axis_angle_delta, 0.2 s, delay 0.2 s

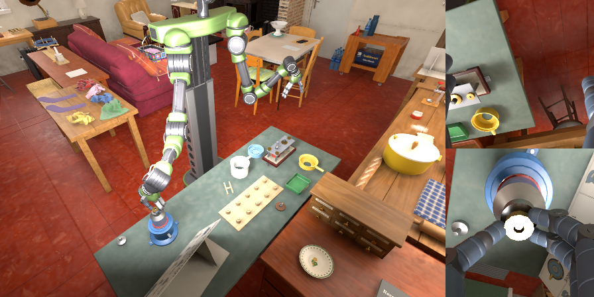R 459 -719 976, 0 0 -100, 88 48 1, 21, tips 0 -22 144, 12 17 145, -12 15 145. L 385 478 1068, 0 0 -100, 34 94 0, 126, tips 0 75 145, 12 -74 147, -12 -74 147. Base. Camera 1136 -902 1875, -56 51 -66, 69 72 -3

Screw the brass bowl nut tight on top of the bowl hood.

right position: -0.1 0.1 0.1; rotation: 0.01 0.02 1.00 21.6; gripper: 2.4; thumb: 0.0 -0.2 0.0; index: 0.0 0.1 0.0; middle: 0.0 0.1 0.0
left position: 0.0 0.0 0.0; rotation: -0.98 -0.21 0.05 0.1
base: 0.0 0.0 0.0
